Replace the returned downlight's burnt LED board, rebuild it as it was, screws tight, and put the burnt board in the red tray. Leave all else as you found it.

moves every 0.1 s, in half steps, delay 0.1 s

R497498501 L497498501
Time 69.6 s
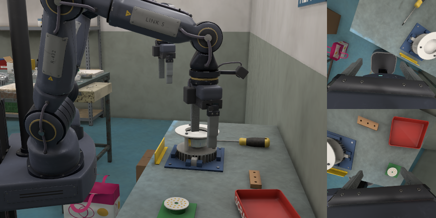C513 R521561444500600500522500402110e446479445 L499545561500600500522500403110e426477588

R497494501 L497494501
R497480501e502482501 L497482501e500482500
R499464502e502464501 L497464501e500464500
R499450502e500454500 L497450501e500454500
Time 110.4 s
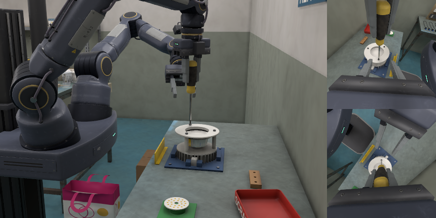C513 R519539518499600502577500564029e468468459 L515553532507557418400500491052e463497637

R498504499501378498500
R499504497500376500500
R499504497502376501500
R499504497502382501500
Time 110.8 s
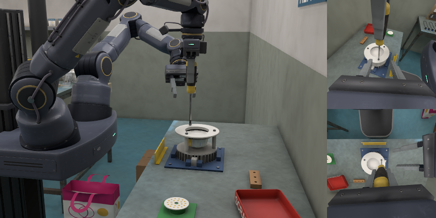C513 R519539518498600500500500600029e473473456 L515553532507557418400500491052e463497637

R498504499501424498500
hold
hold
R498504499502500501500
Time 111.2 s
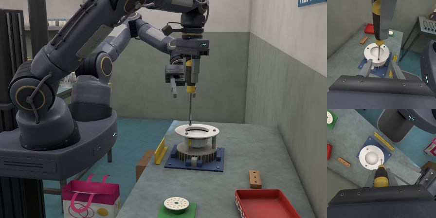C513 R519539518498600499446500584029e475475454 L515553532507557418400500491052e463497637

hold
hold
R496496498
R496490498500510500500
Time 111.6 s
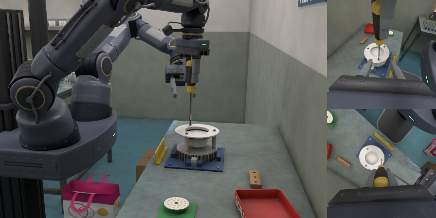C513 R519539518498600499445500584029e475476454 L515553532507557418400500491052e463497637

R496488498500552500500
R498492499500596500500e488486508
R498496499500620500500
R498498499500624500500
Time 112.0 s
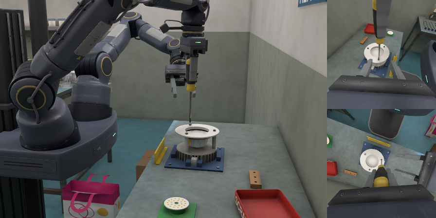C513 R519538518497600500499500600029e473473455 L515553532507557418400500491052e463497637

R498498499500624500500
R498498499501624498500
R498498499501624498500
R496498498500628500500
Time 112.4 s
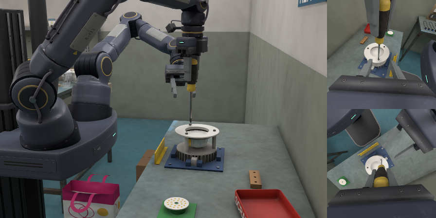C513 R519538518499600502570499572029e469469458 L515553532507557418400500491052e463497637

R496498498502624501500
R498498499502624501500
R499498497500624500500
R499498497500624500500
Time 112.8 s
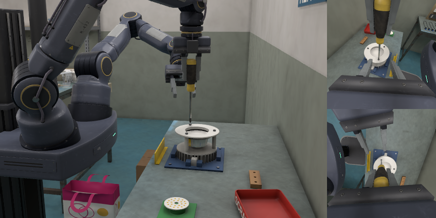C513 R519538518501600503599500490029e464465461 L515553532507557418400500491052e463497637

R499498497500624500500
R498498499500624500500
R498498499500626500500
R497498497501624498500
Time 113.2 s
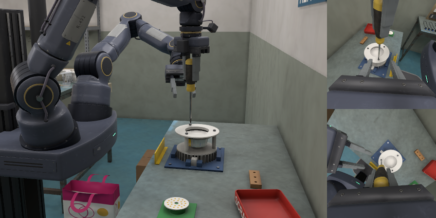C513 R519538518502600501554499416029e460462467 L515553532507557418400500491052e463497637

R497498497501626498500
R497498497503624499500
R496500498502626501500
R497498497500624500500
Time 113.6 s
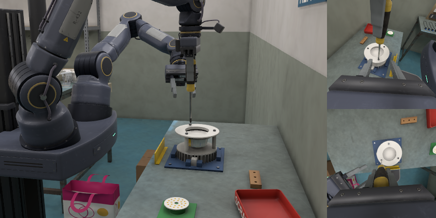C513 R519538518503600499469500405029e456460473 L515553532507557418400500491052e463497637

R496498498500626500500
R496498498501626498500
R496500498500628500500
R497498497500626500500
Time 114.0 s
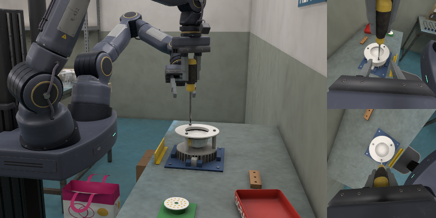C513 R519538518501600497406500465029e453459479 L515553532507557418400500491052e463497637

R497498497500628500500
R496498498501626498500e491500524
R497500501501624498500
R498500499501618498500
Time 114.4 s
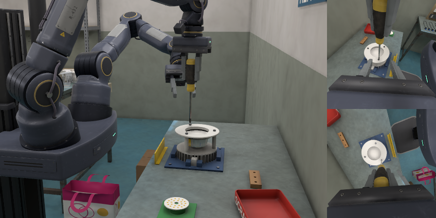C513 R519538518498600498415500552029e451459486 L515553532507557418400500491052e463496637

R498506499500574500500e489504533
R496512498500520500500
R496510498500454500500
R497504497500406500500
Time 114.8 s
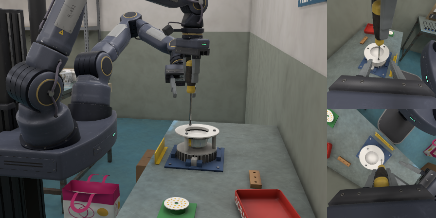C513 R519539518498600499441500581029e449459491 L515553532507557418400500491052e463496637

R500504496500380500500
R500504496500374500500
R499504497500370500500
R499504497498370499500
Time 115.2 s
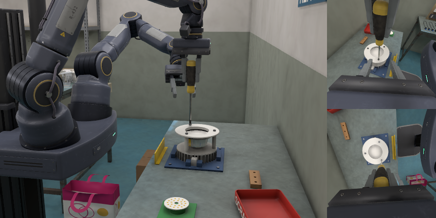C513 R519539518499600498401500511029e452459485 L515553532507557418400500491052e463496637

R499504497498372499500
R499504497500374500500
R499504497500374500500
R499504497500372500500
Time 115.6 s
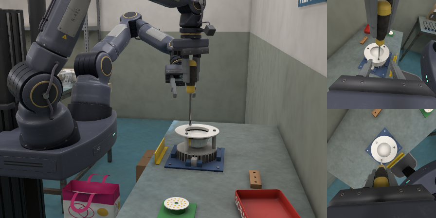C513 R519539518502600498430500429029e454459479 L515553532507557418400500491052e463496637

R499504497498372499500
R499504497498372499500
R499504497500374500500
R499504497500372500500
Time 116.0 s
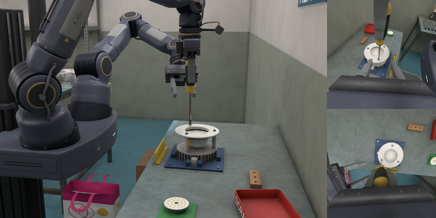C513 R519539518502600500511499401029e457460472 L515553532507557418400500491052e463496637

R497504497501370498500
R496504498499372497500
R498504499499372497500
R498504499498372499500
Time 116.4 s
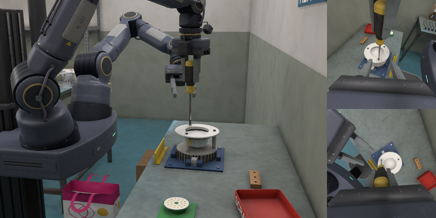C513 R519539518502600502590499456029e462463465 L515553532507557418400500491052e463496637

R499504497500372500500
R499504497501374498500
R497504497501370498500
R499504497501372498500
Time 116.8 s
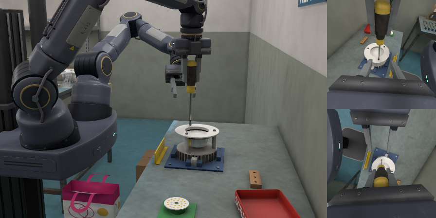C513 R519539518500600502594500533029e465465461 L515553532507557418400500491052e463496637

R499504497500372500500
R499504497500372500500
R497504497501370498500
R497504497501370498500
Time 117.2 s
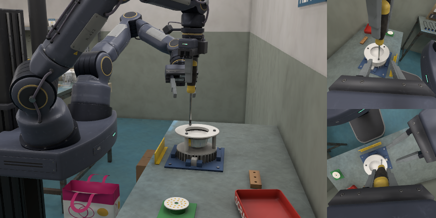C513 R519539518498600500522500597029e471471457 L515553532507557418400500491052e463496637

R499504497500372500500e529532480
R499504497500380500500
R499504497502422501500
hold
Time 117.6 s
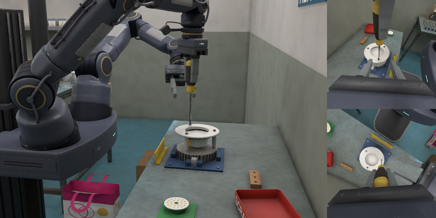C513 R519539518498600499451500587029e475475455 L515553532507557418400500491052e463497637

R498504499500492500500
hold
hold
R497496497
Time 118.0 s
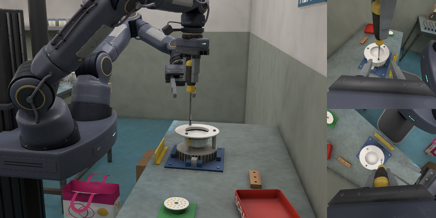C513 R519539518498600498446500584029e475475454 L515553532507557418400500491052e463496637

R497488497501508498500
R497488497501550498500
R496492498502594501500
R498496499502620501500
